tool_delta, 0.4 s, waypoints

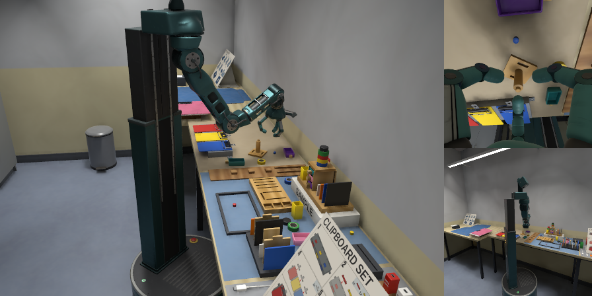R 252 658 1686, -15 99 3, -53 -5 -85, 46, tips 0 -31 137, 27 16 137, -27 16 136. Base. Camera 1569, 0 40 92, 100 -1 0

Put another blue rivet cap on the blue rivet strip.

R524484574506495501501t500500500i500500500m500500501 B500500500
